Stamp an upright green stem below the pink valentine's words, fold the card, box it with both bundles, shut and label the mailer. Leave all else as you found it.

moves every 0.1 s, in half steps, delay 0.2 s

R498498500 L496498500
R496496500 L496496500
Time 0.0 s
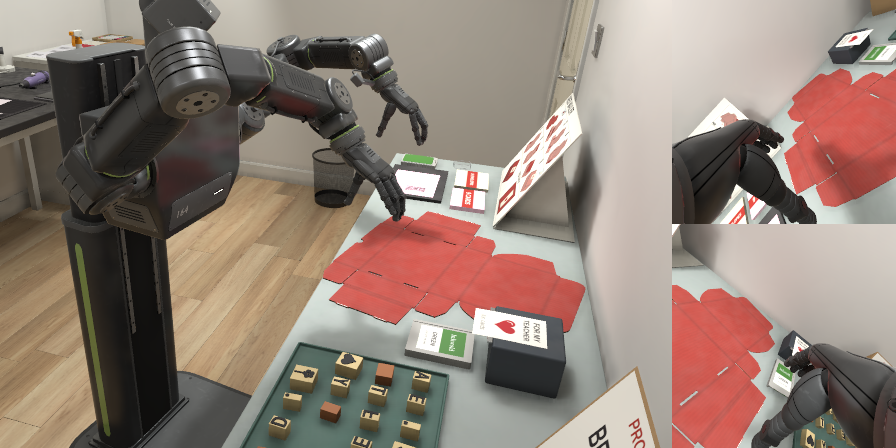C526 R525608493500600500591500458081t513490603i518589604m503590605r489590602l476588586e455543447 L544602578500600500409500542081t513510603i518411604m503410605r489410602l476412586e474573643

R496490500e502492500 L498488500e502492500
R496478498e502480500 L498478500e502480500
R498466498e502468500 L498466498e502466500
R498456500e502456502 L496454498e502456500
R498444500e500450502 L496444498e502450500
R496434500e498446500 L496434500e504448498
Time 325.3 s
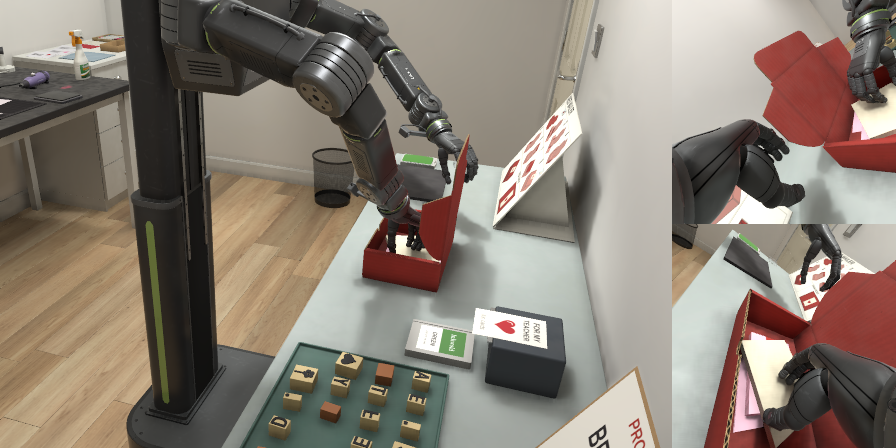C526 R545647527500600500576500565040t513513605i517566605m503565605r490567602l477568592e503546469 L582626576518592465456539581040t513487604i518434605m503434605r490434602l477432592e526557661

L441498504502504499500e488492524
Rt500500499 L430502518500498500500
L430508518500492500500
R495512497m500501501 L429514512500488500500
L429518498500482500500
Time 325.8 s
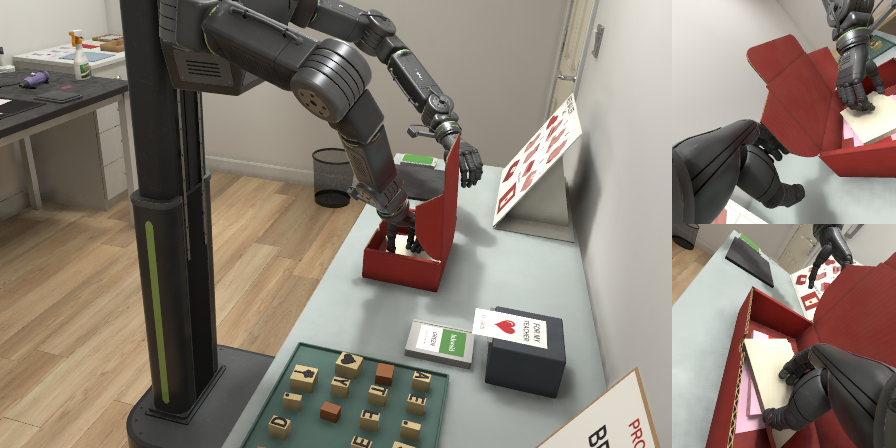C526 R545648527501600501576499565040t513513605i517565605m503565605r490567602l477568592e503548469 L579626572513593465467538586040t513487604i518434605m503434605r490434602l477432592e529556658

Ri501501501m500502501 L433516484500476500500i500501500
L443508466500472500500
L454496449500470500500i501503500
Ri501501500 L469488436500470500500
Rm500502501 L482484430502470501500
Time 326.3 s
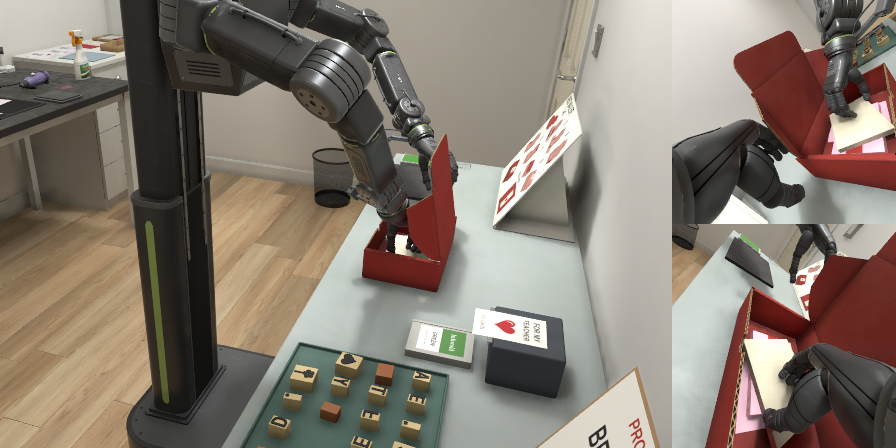C526 R545648527501600501576499565040t513513604i518565605m503565605r490567602l477568592e503548469 L566629571518593467455538581041t513487604i517433605m503434605r490434602l477432592e525557662

L494482427502474501500e540504437
Ri500502501 L498486434502478499500e536504438
Rm500503502 L495494474
L490504522500492500500i501498501
L492512560i501497501
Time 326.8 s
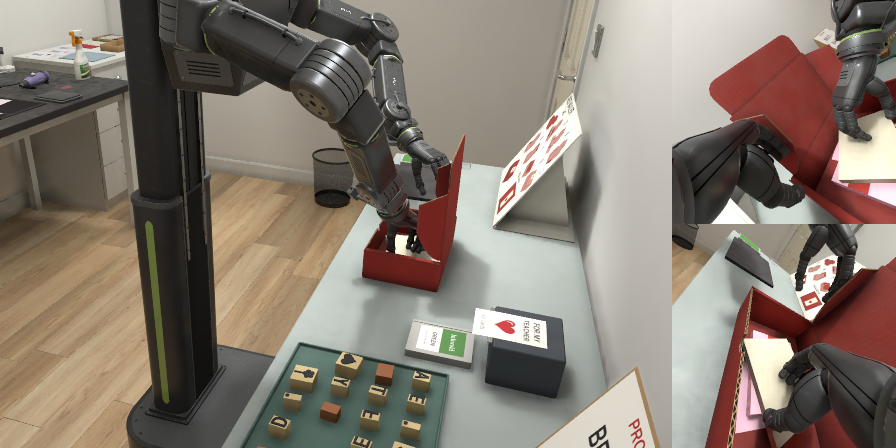C526 R545648527501600501576499565040t513512604i518565605m503565605r490567602l477568592e503548469 L563626558524593471439537570039t513487604i517437605m503435605r490434602l477432592e532558653

L499514577
L518510578
L531504572
L529500550i499500499
hold
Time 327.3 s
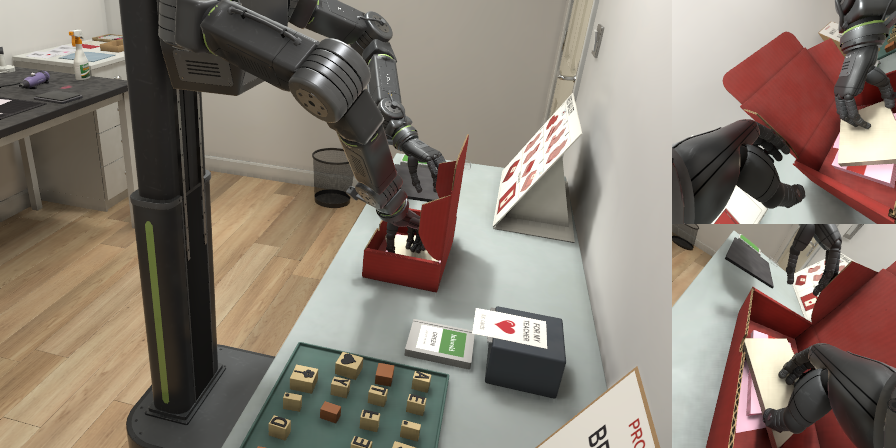C526 R545648527501600501576499565041t513512604i518566605m503566605r490567602l477568592e502548468 L563628568525593472437537568040t513487604i518434606m503435605r490434602l477432592e527558660

hold
hold
Ri500501500
hold
hold
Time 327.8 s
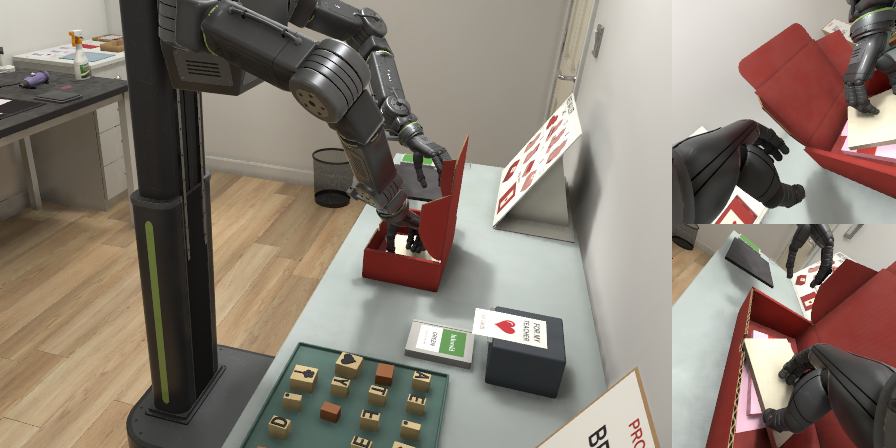C526 R545648527501600501576499565041t513512604i518566605m503566605r490567602l477568592e503548469 L566628574525593472437537568040t513487604i518434605m503435605r490434602l477432592e524556664

hold
L501500496
Le507496494
hold
Ri500501501
hold
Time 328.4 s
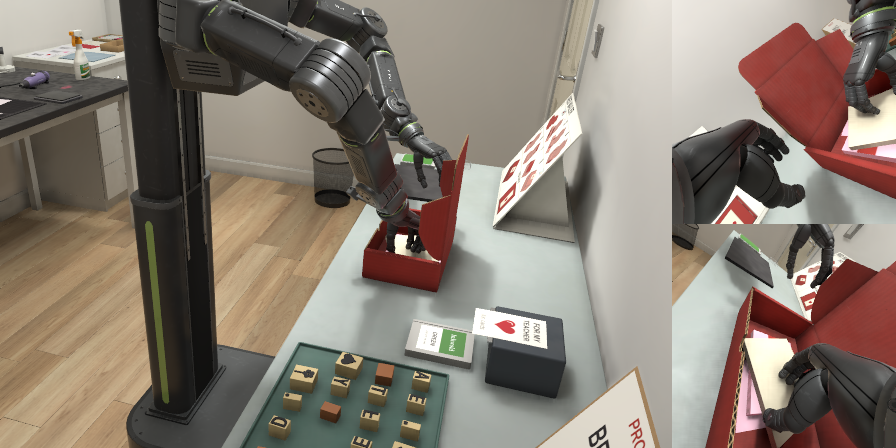C526 R545648527501600501576499565040t513513604i518566605m503566605r490567602l477568592e503548469 L566628574525593472437537568040t513487604i518434605m503435605r490434602l477432592e524556664

hold
Rm500503501
R492500494501504498500t500501501i500499500m500499501r500496500l500496500 Lt500499500i500502500m500501500r500504500l500504500
R486478487507512488500t500511499i500493499m500497499 Lt501489498i500505499m500503499
R482458482513518480500t502525494i500486497m500493498 Lt500498500i500502500m500502500r500501500l500502500
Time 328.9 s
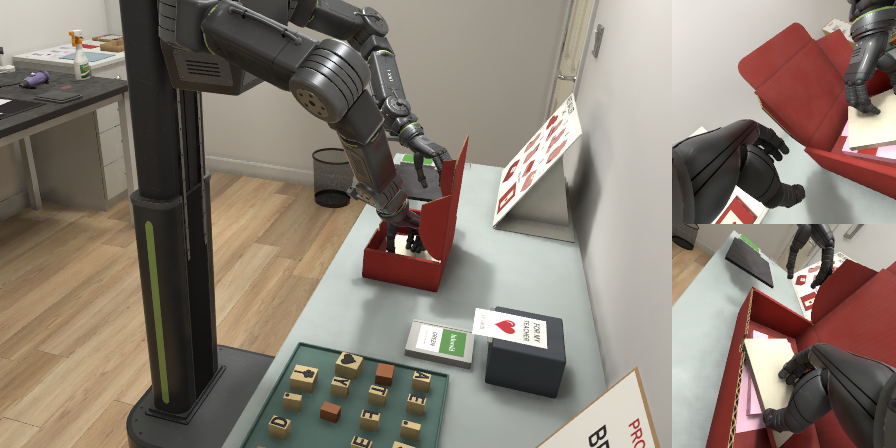C526 R545648527501600501576499565041t513513604i518566606m503566605r490567602l477568592e503548469 L566628574525593472437537568040t513487604i518434605m503435605r490434602l477432592e525556663

R481434478518524474500t504537485i499479494m500488496e418520426 Lt500493500i500503500m500503500r500501500l500501500
R478426475519526472500t499493502i500503501m500499501r500499500 Lt501481496i500510499m500506499
R477426471518528470500 Lt500498500i500501500m500501500
R475430455515530473500m500505502 L498500501t499507501
R469438434512534476500 Lt499512502
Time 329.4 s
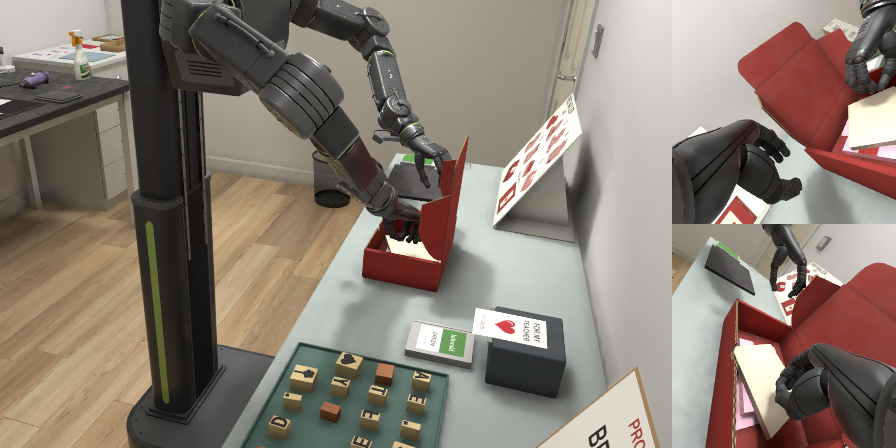C526 R542640524514599509582484555002t515539598i517551603m503557603r490563602l477564592e490552456 L567628574525593472437537568023t513476603i517441605m503439605r490437602l477436592e525556663

R463446413509536481500t500497500e391498446
R459454399506538484500i500501500e388490451
R462462390506534486500e392480458
R473472383504528486500
R488482377504518486500
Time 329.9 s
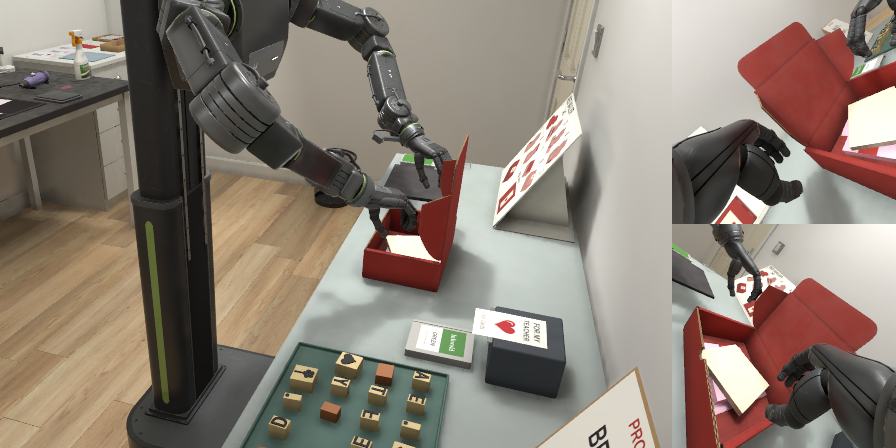C526 R537627510531594511588467533032t512517605i518561605m503562605r490562602l477564592e469553444 L567628574525593472437537568032t512483604i518439605m503438605r490438602l477436592e525556663

R502492375502510487500
R505498395503504489500
R504502432
hold
hold
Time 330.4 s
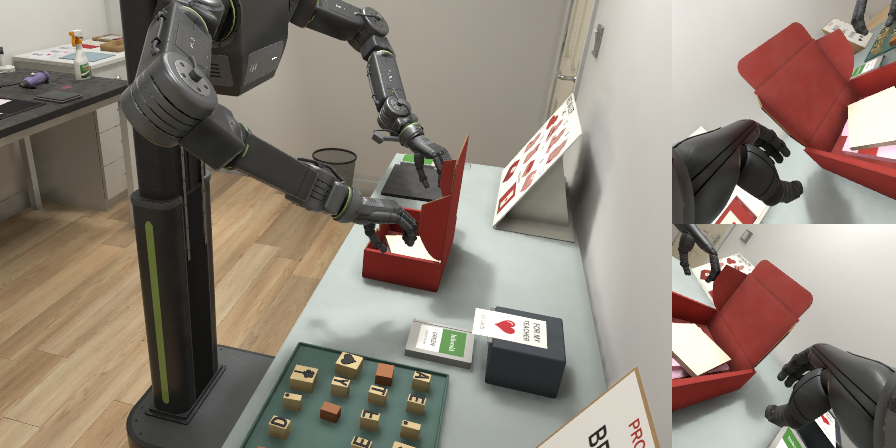C526 R535624486541591510588458520032t512517605i518562605m503562605r490562602l477564592e450550439 L566628574525593472437537568032t512483604i518439605m503438605r490438602l477436592e525556663

hold
hold
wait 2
R497498503
R497496503 L497498503
hold
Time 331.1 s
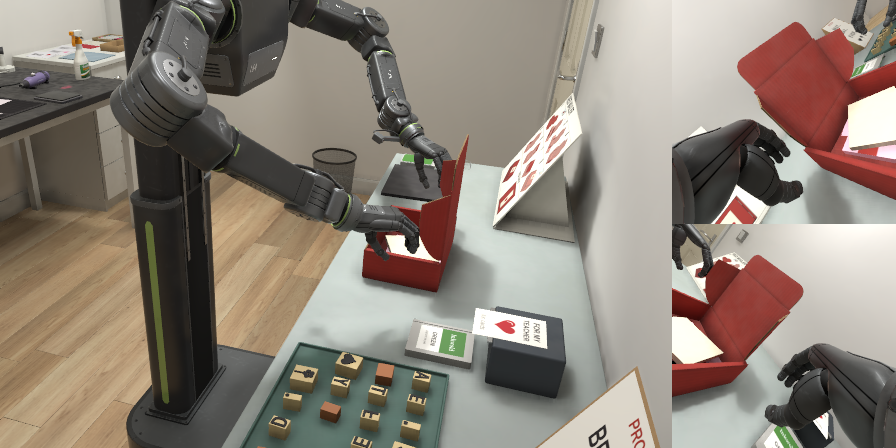C526 R536624482542590510588456520032t512517605i518562605m503562605r490562602l477564592e448550438 L567628574525593472437537568032t512483604i518439605m503438605r490438602l477436592e525556663

hold
hold
R512494507513516502500 L507488504488484508500
R527488513528530504500 L517478508476468517500
R537484519540542507500e539508505 L526470509467456524500
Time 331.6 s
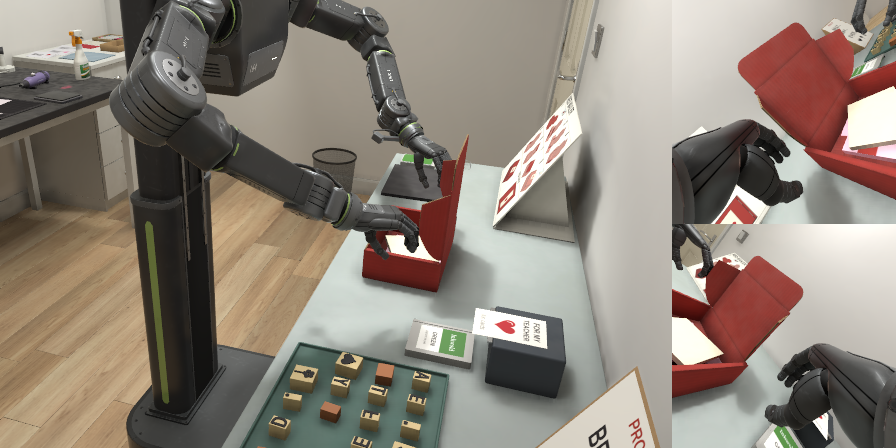C526 R536624482542590510588456519032t512517605i518562605m503562605r490562602l477564592e448550438 L566628574525593472437537568032t512483604i518439605m503438605r490438602l477436592e525556664

R541484520544546508500e541510507 L527468509464454527500
R543482519549542511500e540508507 L529468506463456529500
R542480515553536512500e533506507 L530468502460464534500
R541480511558522513500e522502504 L530470498457476539500
R540480507562510512500e516502504 L531474491456490544500
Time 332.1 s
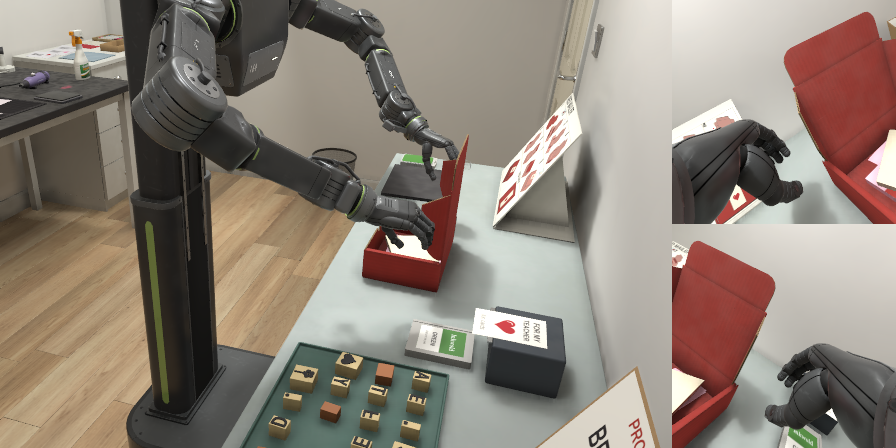C526 R544621486541588525591462482032t512517605i518562605m503562605r490562602l477564592e454551439 L572622575519588457414536537032t512483604i518439605m503438605r490438602l477436592e522557666

R538482502563498511500 L532478487455502546500
R537482500563490511500 L530480483455508546500
R537482498563488511500 L530482481453512547500
R534484501563486511500 L527482478455512546500
R532484510557488509500 L521482471460512541500
